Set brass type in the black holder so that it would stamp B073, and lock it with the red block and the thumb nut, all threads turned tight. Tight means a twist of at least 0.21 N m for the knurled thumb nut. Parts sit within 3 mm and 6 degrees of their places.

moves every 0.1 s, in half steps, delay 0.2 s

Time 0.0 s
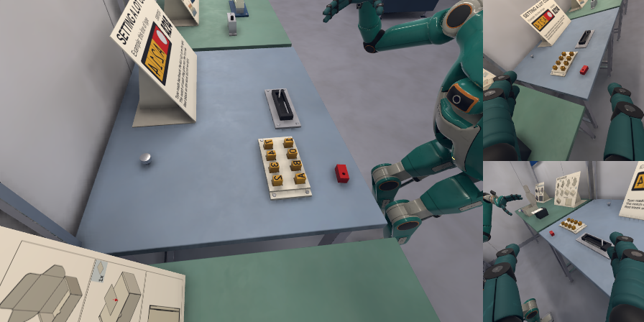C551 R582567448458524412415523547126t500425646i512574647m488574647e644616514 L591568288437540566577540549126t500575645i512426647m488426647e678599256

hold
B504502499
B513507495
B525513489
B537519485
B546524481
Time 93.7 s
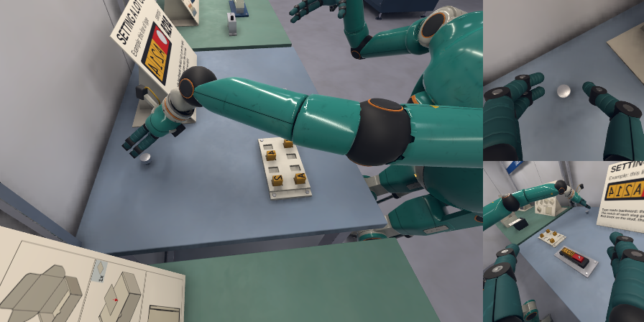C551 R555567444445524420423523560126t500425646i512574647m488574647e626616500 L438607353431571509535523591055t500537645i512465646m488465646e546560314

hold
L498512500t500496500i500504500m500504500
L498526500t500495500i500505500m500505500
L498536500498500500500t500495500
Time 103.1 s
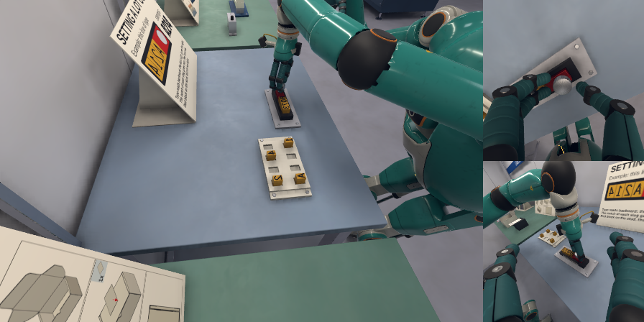C551 R555567444445524420423524560126t500425646i512574647m488574647e626616500 L531608420500600500550500587036t500527645i512474647m488474647e552552348

L500500500500398498500
L500498500498398499500
L500500500498398500500
L502500500500398500500
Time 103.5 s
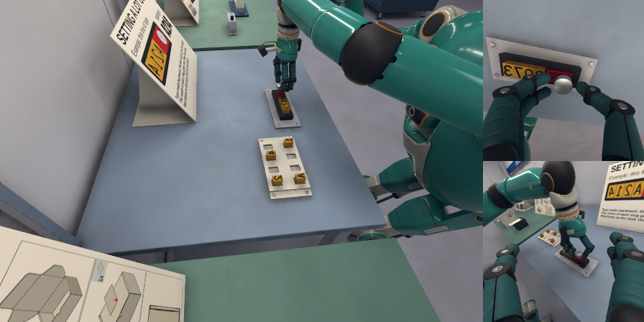C551 R555567444445524420423524560126t500425646i512574647m488574647e626616500 L531608419500600500466500594036t500527645i512474647m488474647e553549348

L501500498500398498500
L501500498500398498500
L500500500500398500500
L500500500498396500500
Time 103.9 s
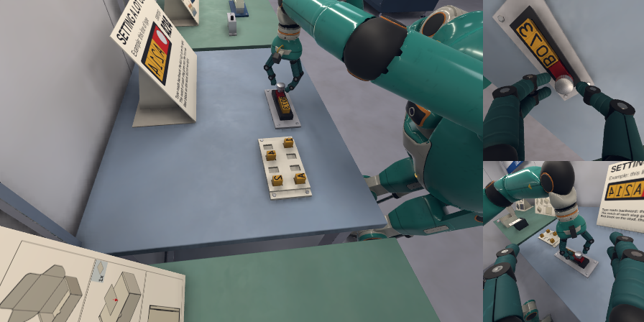C551 R555567444445524420423524560126t500425646i512574647m488574647e626616500 L531608419500600500410500544036t500527645i512474647m488474647e553547348

L502500500500396498500
L502500501500398498500e508482506
L500500502500398498500
L500500502500398498500
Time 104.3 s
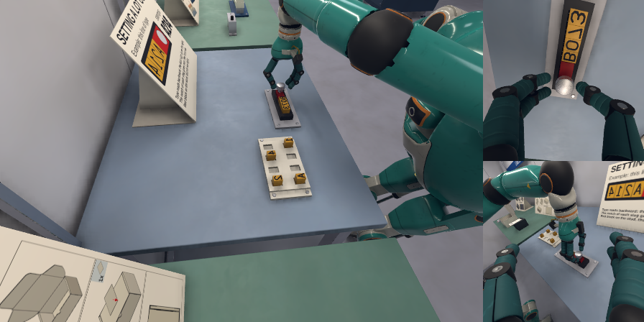C551 R555567444445524420423524560126t500425646i512574647m488574647e626616500 L531609419500600500405500468036t500527645i512474647m488474647e554544348

L502500501500398498500
L502500500500404500500
L500500500500440500500
hold
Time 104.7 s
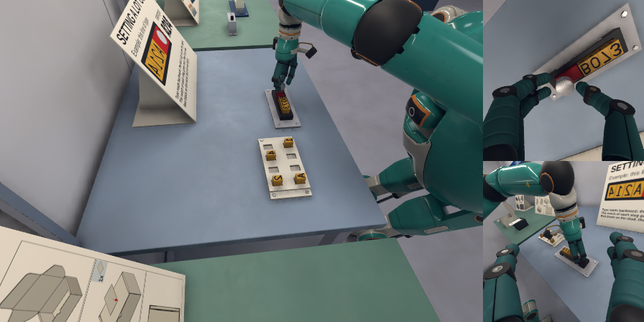C551 R555567444445524420423524560126t500425646i512574647m488574647e626616500 L532608419500600500455500411036t500527645i512474647m488474647e556541349

L500500500
hold
Lt500497500i500504500m500504500
L500500498t500496500i500505500m500505500
L499500496i500505500m500505500
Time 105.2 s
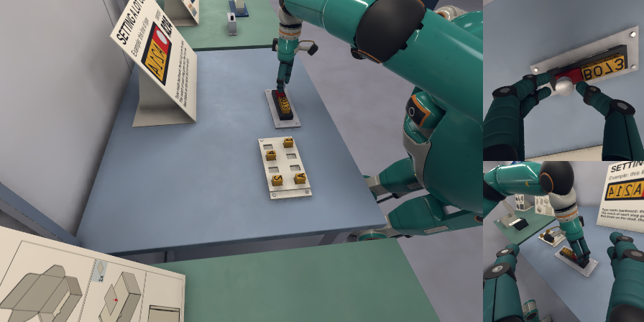C551 R555567444445524420423524560126t500425646i512574647m488574647e626616500 L532608419500600500471500404036t500527645i512474647m488474647e557540349

Lt500496500i500505500m500505500
Lt500496500i500505500m500505500
L500500500500508500500i500505500m500505500
L500500500500524500500t500501500i500505500m500500499
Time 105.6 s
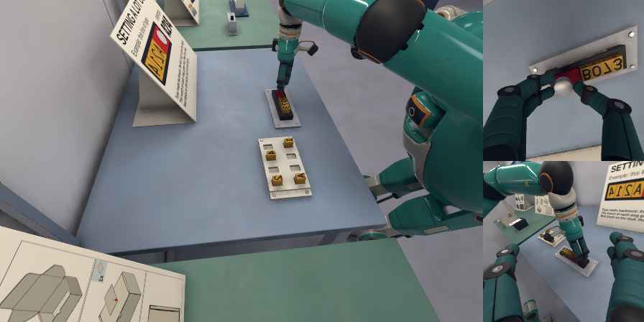C551 R555567444445524420423524560126t500425646i512574647m488574647e626616500 L531608419500600500470500404025t500522645i512480647m488480647e556540349

L500500498500558500500i500505500m500499500
L500500498500590502500t500501500i500505500
L498500499500606502500i500502500
L498500499500610502500t500488496i500509496m500509497
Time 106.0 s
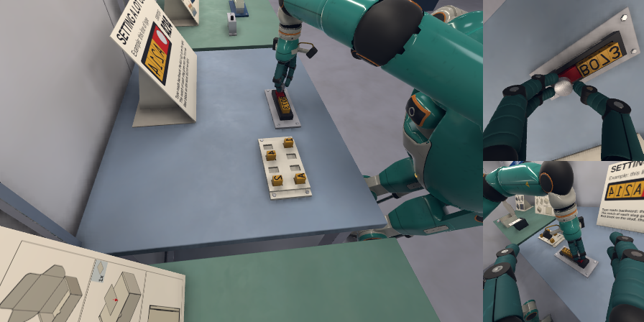C551 R555567444445524420423524560126t500425646i512574647m488574647e626616500 L532608419500600500442500419023t500523645i512485647m488480647e556541348

L498500500500610502500t500476490i500518492m500519493
L498500500500610502500t500469484i500525487m500525489
L498498500500610500500
L499498502500610500500t500470484m500525489
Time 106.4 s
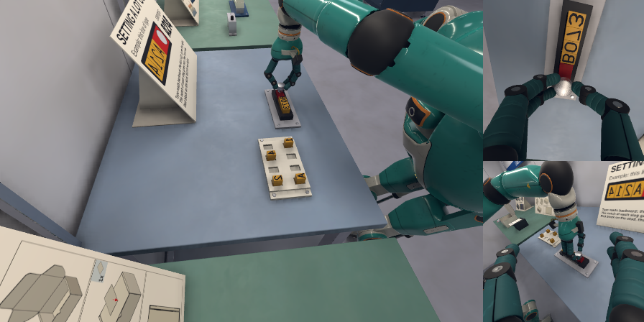C551 R555567444445524420423524560126t500425646i512574647m488574647e626616500 L531609418500600500401500487017t500520644i512488646m488483646e554544347

L500498502500610502500
L500498502502610501500
L500498502502610501500e496506501
L502498501500610502500
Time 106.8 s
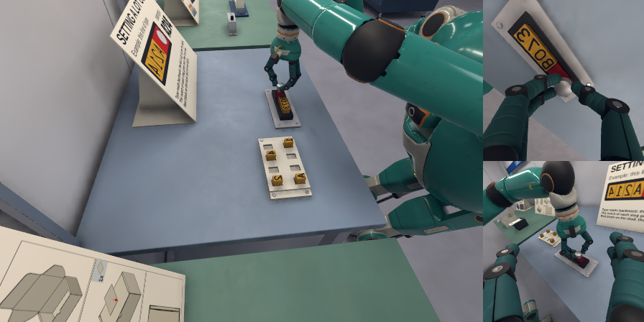C551 R555567444445524420423524560126t500425646i512574647m488574647e626616500 L531609419500600500417500556016t500519644i512488646m488483646e553547347

L502498501500610502500
L504498501500610500500
L504498499500610500500
L504498499502612501500
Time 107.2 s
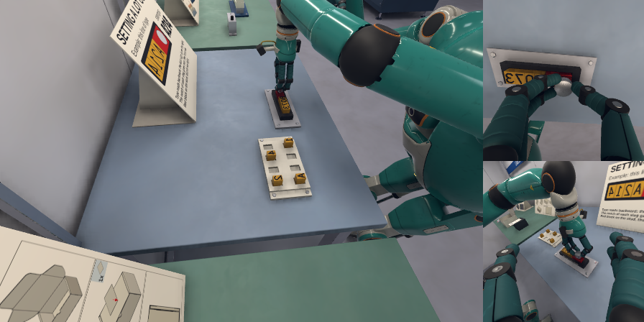C551 R555567444445524420423524560126t500425646i512574647m488574647e626616500 L530609419500600500496500600016t500519644i512489646m488483646e553550348

L504498499502612501500
L503498497500610500500
L505498497500610500500
L505498495500610500500
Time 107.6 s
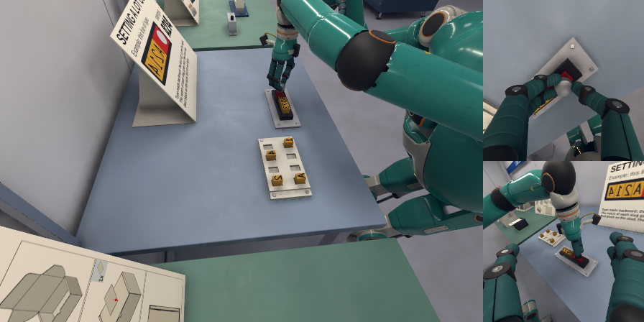C551 R555567444445524420423524560126t500425646i512574647m488574647e627616500 L530609420500600500572500569016t500519644i512489646m488483646e552552348

L503498495500610502500
L503498495500610500500e500498494
L502498493500608500500
L500498494500610500500
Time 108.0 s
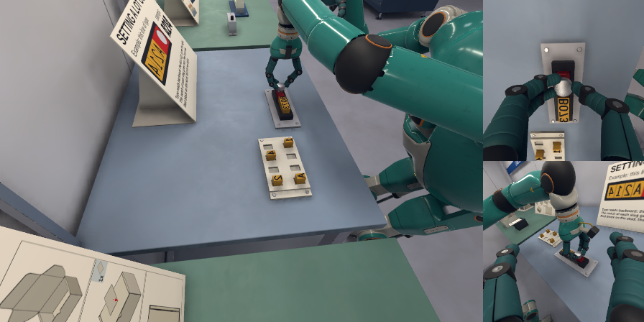C551 R555567444445524420423524560126t500425646i512574647m488574647e627616500 L531609420500600500600500493016t500519644i512488646m488483646e552554348

L500498492500610500500
L500498492500602500500
L499498494500562500500
L497498495500522500500
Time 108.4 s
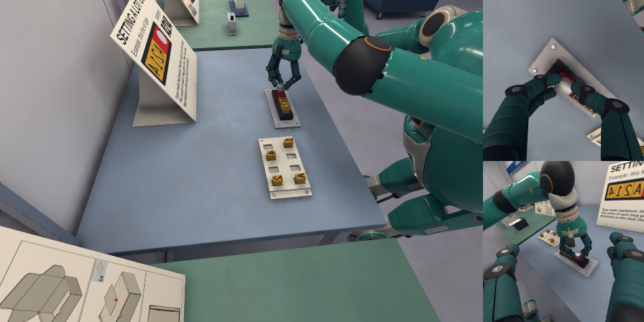C551 R555567444445524420423524560126t500425646i512574647m488574647e627616500 L532609420500600500570500429016t500519644i512488646m488483646e552554348

hold
hold
Lt500477489i500517492m500519492
L497498497500496500500t500492497i500506498m500507498
L497498497500490500500t500501500i500499500m500499500
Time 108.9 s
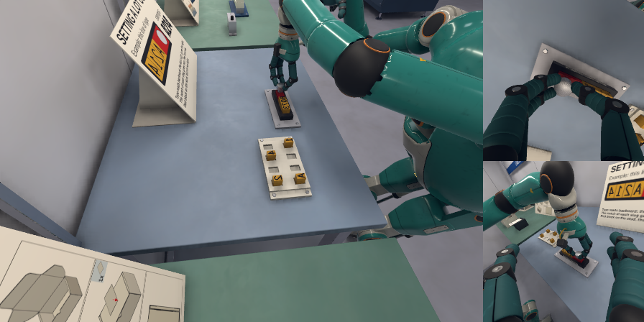C551 R555567444445524420423524560126t500425646i512574647m488574647e627616500 L532609420500600500547500412016t500519644i512488646m488483646e552555347

L497498497498480500500t500502500i500498500m500498500
L498500499498446500500t500503500i500497500m500497500
L496500499500410498500
L496500499500394498500t500502500i500499499
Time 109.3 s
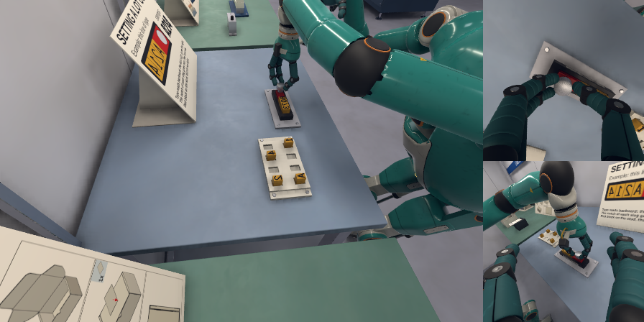C551 R555567444445524420423524560126t500425646i512574647m488574647e626616500 L532608420500600500557500418022t500522645i512485646m488480646e552555347

L498500499498392499500t500499500
L500500500498394500500t500498500
L500500500500394500500
L498500500500394500500
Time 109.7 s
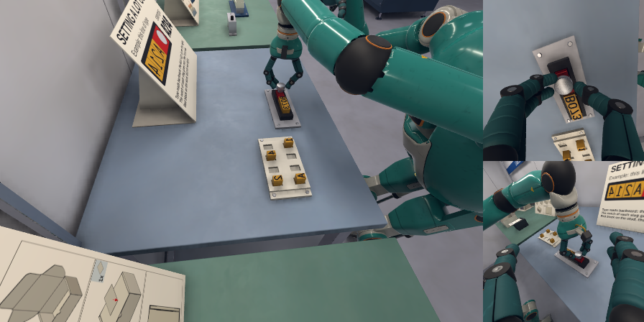C551 R555567444445524420423524560126t500425646i512574647m488574647e626616500 L531609420500600500598500482025t500523645i512483646m488479646e552554348

L498500499500392498500t500499500
L500500500500392498500i500501500e503486497
L500500498500394498500t500498500
L500500498500394500500t500498499
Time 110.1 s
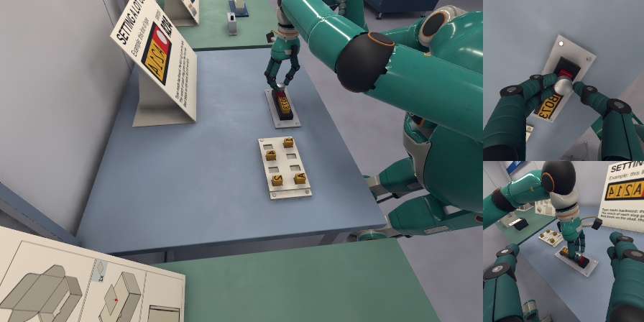C551 R555567444445524420423524560126t500425646i512574647m488574647e627616500 L531609420500600500581500559024t500522645i512483646m488479646e552553348

L500500498498394500500t500498499
L500498498500394498500
L500500498500392498500i500501500
L500500498500392498500t500498499
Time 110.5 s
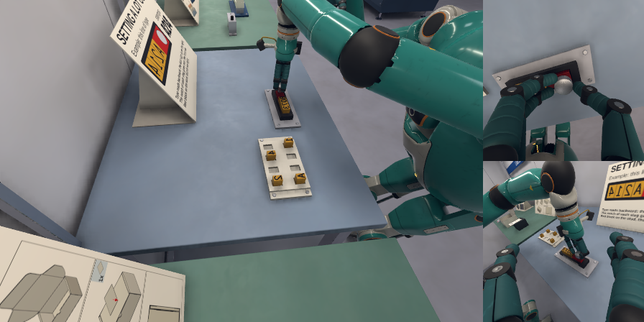C551 R555567444445524420423524560126t500425646i512574647m488574647e627616500 L531608419500600500513500599024t500522644i512483646m488479646e553550348

L502500500498394499500i500501500
L501500498498394499500
L502500500500394500500
L502500500500394500500t500497500
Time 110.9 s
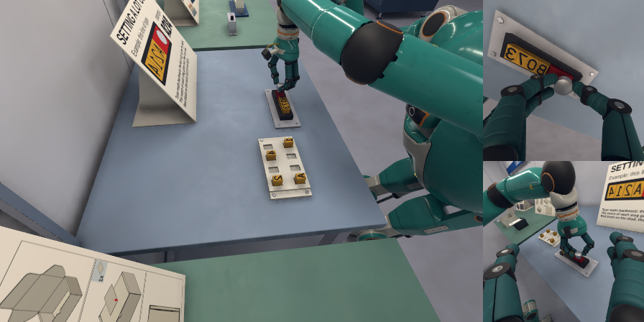C551 R555567444445524420423524560126t500425646i512574647m488574647e627616500 L531608419500600500437500578023t500522644i512484646m488479646e553548348

L502500500500392498500
L502500500500392498500e506482500
L502500500500394498500t500497499i500502499
L502498501500394498500
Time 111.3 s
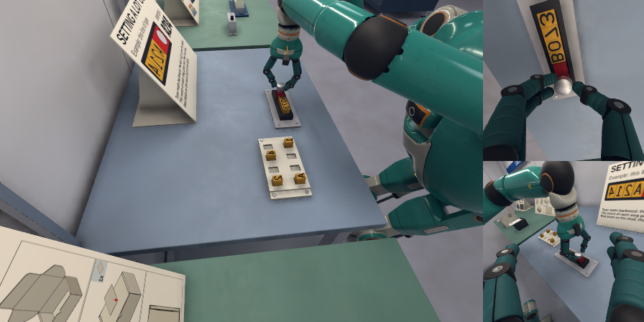C551 R555567444445524420423524560126t500425646i512574647m488574647e627616500 L531609419500600500400500508023t500521645i512484646m488479646e554546347

L502500501500392498500
L502500501498392499500
L502500501498394499500
L501500504500394500500i500501500
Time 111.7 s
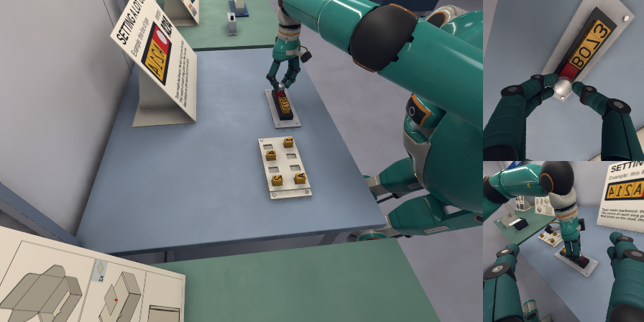C551 R555567444445524420423524560126t500425646i512574647m488574647e627616500 L531609419500600500426500433022t500521644i512485645m488479646e555543348

L501500504500400500500
L500500502500438500500
L500500502500478500500
Li500501500
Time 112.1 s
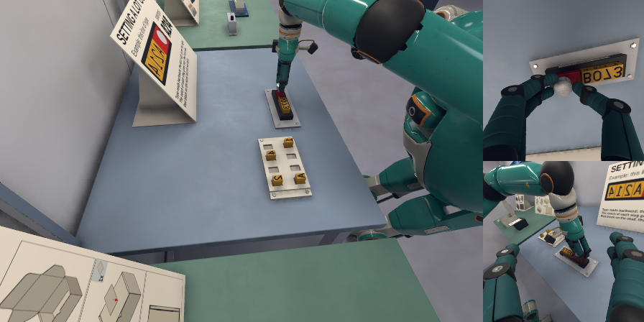C551 R555567444445524420423524560126t500425646i512574647m488574647e627616500 L531608419500600500490500400022t500521644i512485646m488479646e556540349

Li500500499
Lt500501501i500498501m500504500
Lt500502501
L500500500t500502501i500498501m500505500
Lm500505500
L500500498500502500500t500494499i500504499m500504499
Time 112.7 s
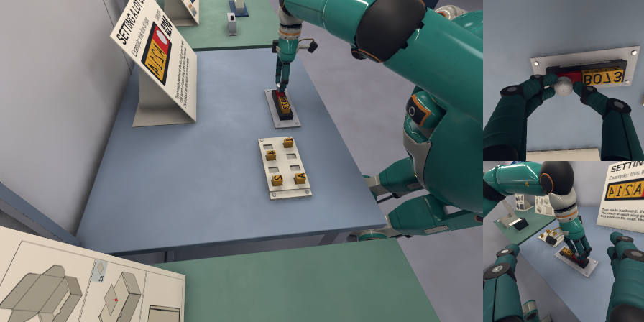C551 R555567444445524420423524560126t500425646i512574647m488574647e627616500 L532608419500600500494500400023t500522645i512484646m488480646e557539349

L500500498500510500500t500484494i500512495m500511495
L500500498500522500500t500484494i500512496m500512495
L500500498500556500500t500485494m500513495
L498498499500588500500t500482493i500511496m500516494
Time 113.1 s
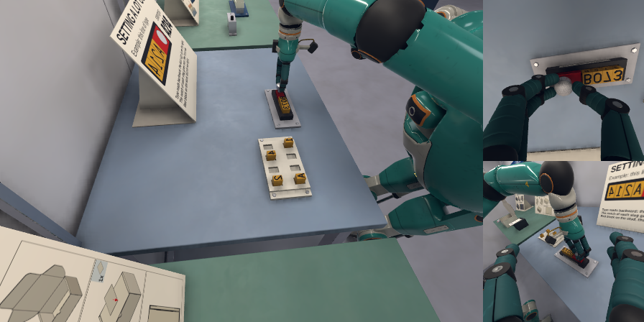C551 R555567444445524420423524560126t500425646i512574647m488574647e627616500 L532609419500600500489500401019t500520645i512486645m488483646e556540349

L498498499500602502500t500479491i500514495m500519493
L498498499500606502500
L498498500500608502500
L498500500502606501500t500477489i500516493m500521491
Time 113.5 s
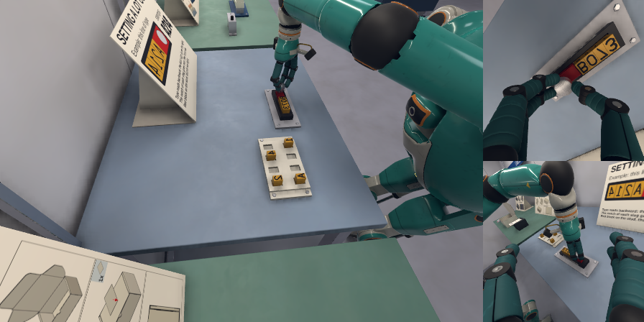C551 R555567444445524420423524560126t500425646i512574647m488574647e627616500 L531609419500600500430500428018t500520645i512487645m488483646e555542348

L498498500502606501500t500473486i500518491m500523489
L498498500500608502500t500471484i500520490m500525487e498506500
L499498502500608502500t500474487i500517492m500523489
L499498502500606502500t500471485i500519491m500525488
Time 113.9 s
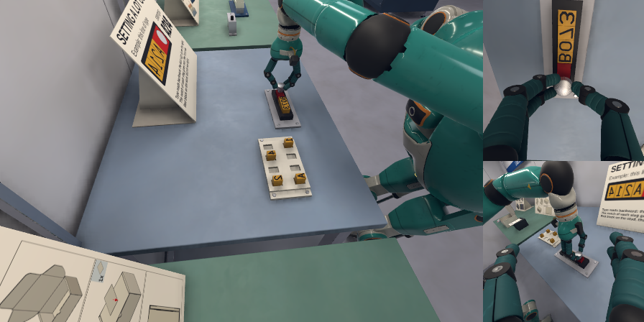C551 R555567444445524420423524560126t500425646i512574647m488574647e627616500 L531609419500600500400500501017t500519644i512488645m488483646e554545347

L500498502500606502500
L500498502500606502500
L500498502500606500500
L500498502500608500500
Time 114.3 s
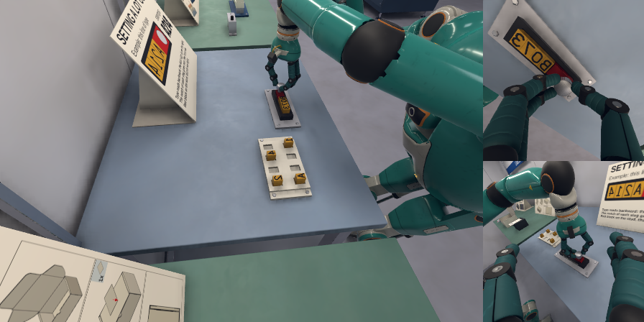C551 R555567444445524420423523560126t500425646i512574647m488574647e626616500 L530609419500600500431500573017t500519644i512488645m488483646e553548347

L502498501502608501500t500474487i500517492m500523489
L502498501502606501500t500471485i500519491m500525488
L502498501502606501500
L502498500500608500500
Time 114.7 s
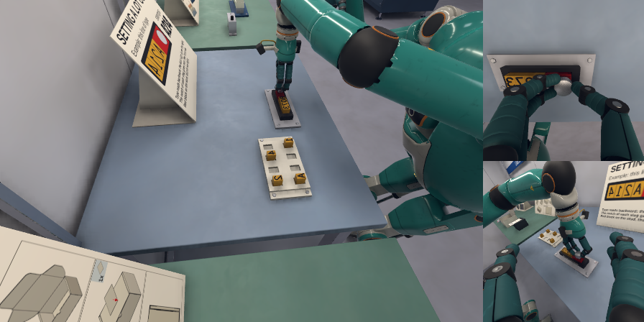C551 R555567444445524420423524560126t500425646i512574647m488574647e626616500 L530609419500600500505500600017t500519644i512488645m488483646e553550348

L502498500500608500500
L504498499500606502500
L503498497502606501500e498498492
L501498498502606500500
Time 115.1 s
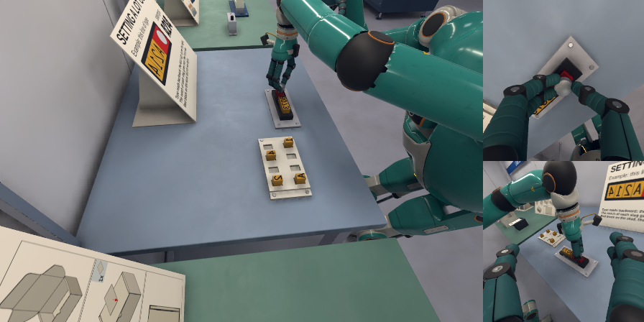C551 R555567444445524420423524560126t500425646i512574647m488574647e626616500 L531609420500600500576500565017t500519644i512488645m488483646e552553348

L501498498500606500500
L501498496500606500500
L501498496500606500500
L501498496500606500500
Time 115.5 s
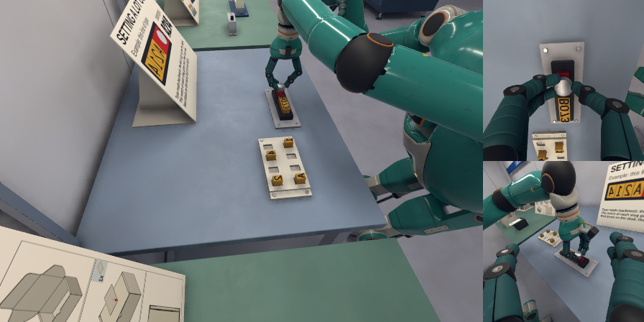C551 R555567444445524420423524560126t500425646i512574647m488574647e627616500 L531609420500600500600500491017t500519644i512488645m488483646e552553348

L501498496500606502500
L499498496500600502500
L499498496500562500500
L497498497500522500500
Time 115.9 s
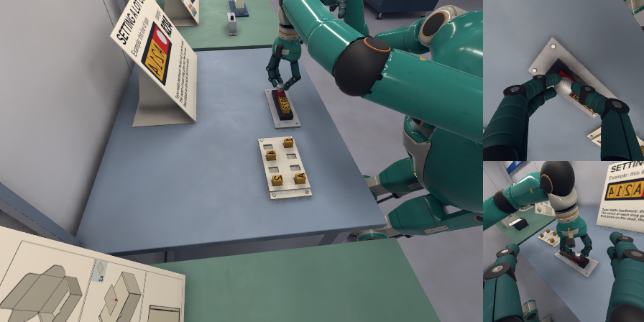C551 R555567444445524420423524559126t500425646i512574647m488574647e627616500 L532609420500600500563500422017t500519644i512488645m488483646e552555348

hold
hold
Lt500478490i500515494m500520492
L496498499500496500500t500492497i500505498m500507498
L496498499500490500500t500501500i500499500m500499500
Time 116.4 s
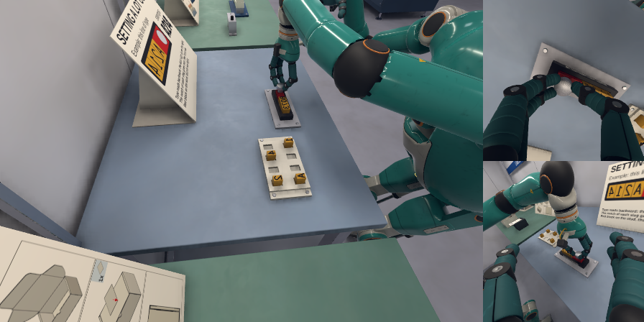C551 R555567444445524420423524560126t500425646i512574647m488574647e627616500 L532609420500600500547500412017t500519644i512488645m488483646e551555347

L496498499500480500500t500502500i500498500m500498500
L496498499498446499500t500502500i500497500m500497500
L498500499498410499500
L500502500500396500500
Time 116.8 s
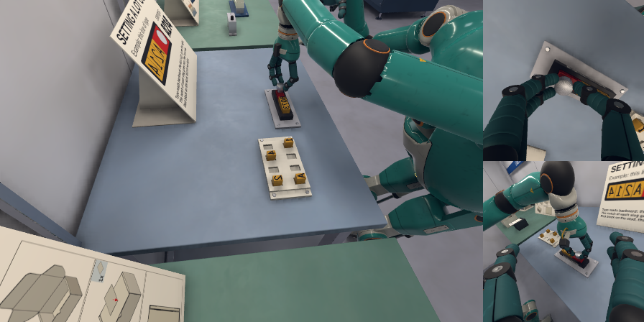C551 R555567444445524420423523560126t500425646i512574647m488574647e627616500 L531609420500600500557500418022t500523645i512485646m488481647e552555348

L498502500500394500500
L498500500500394498500
L498500500500392498500
L498500500500392498500e502486501
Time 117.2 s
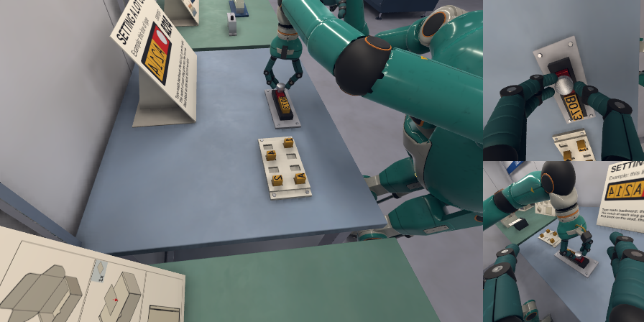C551 R555567444445524420423524560126t500425646i512574647m488574647e627616500 L531609420500600500598500482025t500523645i512484646m488480647e552554348

L498498500500394500500
L500498498498394500500
L500500498500392498500
L498500499500392498500
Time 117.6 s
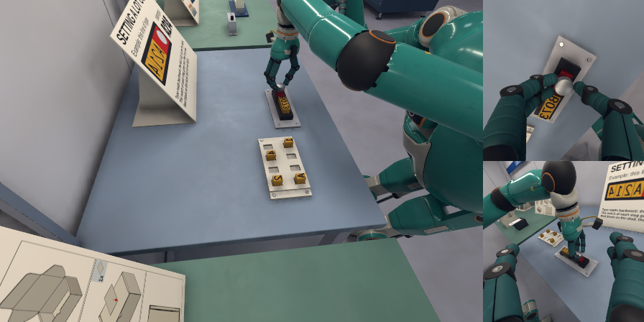C551 R555567444445524420423524560126t500425646i512574647m488574647e626616500 L531609420500600500586500550025t500523645i512484645m488479647e552552348

L500500498500394498500t500499500
L502500500498394500500
L500500500498394500500
L500500500500394498500
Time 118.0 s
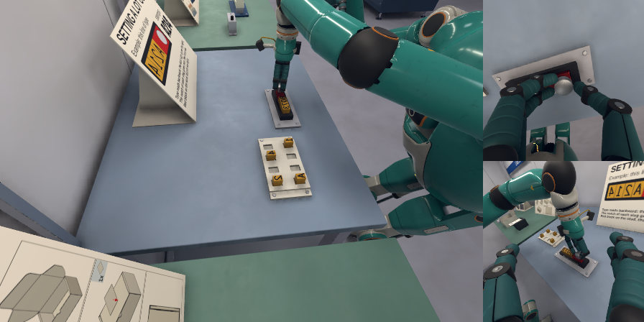C551 R555567444445524420423523560126t500425646i512574647m488574647e626616500 L530609419500600500513500599024t500523645i512484645m488479647e553551348

L501500498500392498500t500499500
L501500498500392498500
L502500500500394500500
L502500500500394500500
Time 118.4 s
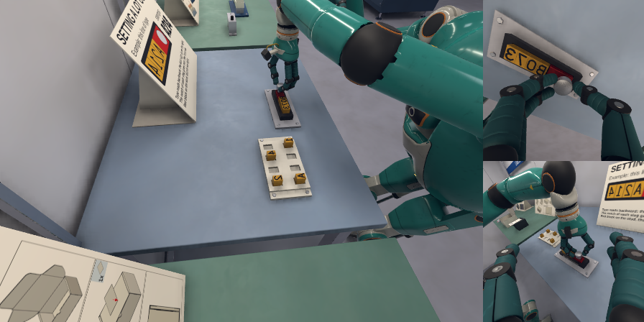C551 R555567444445524420423524560126t500425646i512574647m488574647e626616500 L530609419500600500437500578024t500522645i512484645m488479647e553549348

L502500500500392498500
L502498501500394498500e507482502
L500500502498394499500t500499499i500500499
L502500501500394498500
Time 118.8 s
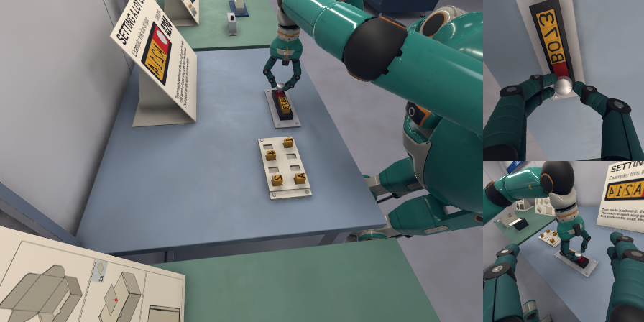C551 R555567444445524420423524560126t500425646i512574647m488574647e626616500 L531609419500600500400500508024t500522645i512483646m488479647e553547347

L502502501500392498500
L500498500500392498500
L500500502500394498500i500501500
L502500501498394500500
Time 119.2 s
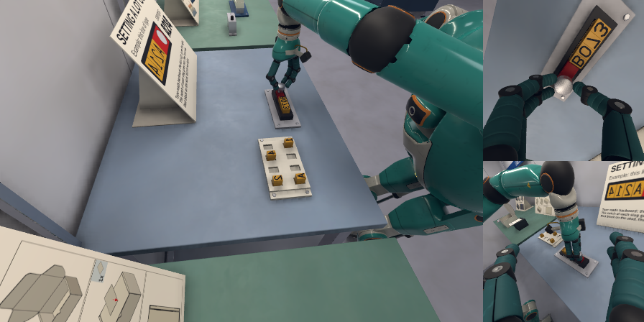C551 R555568444445524420423524559126t500425646i512574647m488574647e627616500 L531609419500600500419500442024t500522644i512483645m488479647e555543348

L502500501498400500500
L500500502500438498500t500498500
L500500502501478498500
hold
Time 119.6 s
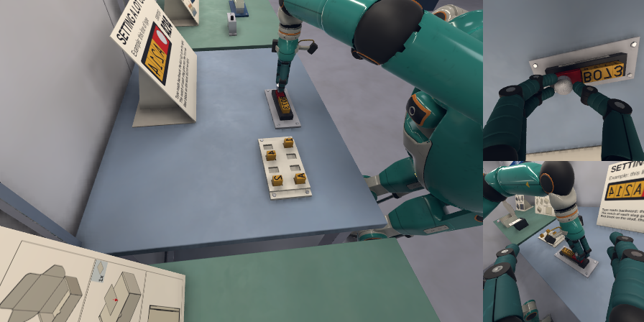C551 R555567444445524420423524560126t500425646i512574647m488574647e627616500 L531609419500600500490500401024t500522644i512484645m488479647e556540349

hold
Lt500501501i500500502m500504500
Lt500502501i500501502m500505500
L500502500i500502501m500505500
Li500505500m500505500
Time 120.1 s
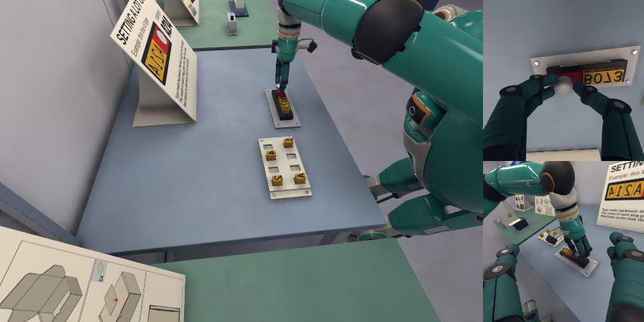C551 R555567444445524420423524560126t500425646i512574647m488574647e627616500 L531609419501600500494500400024t500523645i512483646m488481647e556540349

L500500498498502500500i500505500m500500499
L500500498498508500500i500502500m500499500
L500500498500522502500t500487496i500509496m500510496
L500500498502556501500t500476490i500517492m500520492
L498500499500590500500t500477490i500518492m500520492
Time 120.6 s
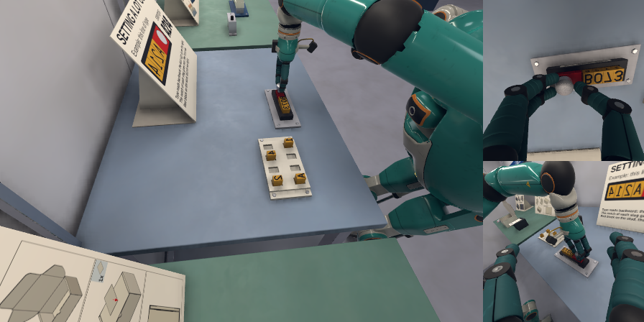C551 R555567444445524420423524560126t500425646i512574647m488574647e627616500 L531609420500600500491500400023t500524646i512486647m488482647e556540350

L498500499500604500500t500478490
L498498499500606502500t500477490i500518492m500521492
L496498499500606502500t500474487i500520490m500523490
L496498499500606502500t500471485i500522489m500525488
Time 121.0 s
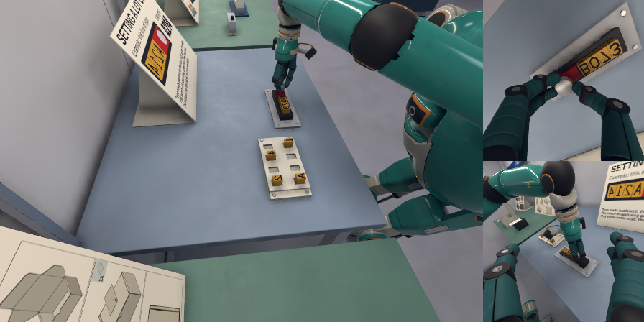C551 R555567444445524420423523560126t500425646i512574647m488574647e627616500 L531609419501600500437500422018t500521645i512488646m488484646e555543349

L496498499502606501500t500470484i500524488m500527487
L496498501502606501500e497506497
L496498501500606502500
L497498503500606502500
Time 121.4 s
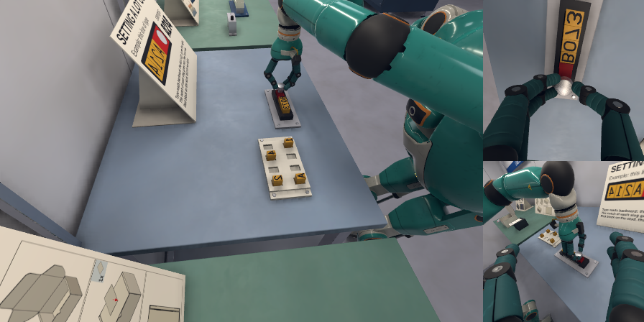C551 R555567444445524420423523560126t500425646i512574647m488574647e627616500 L531609419500600500402500481017t500520644i512488646m488484646e554546347

L497498503500606502500
L497498503502606501500
L499498502502606501500
L499498502502606501500
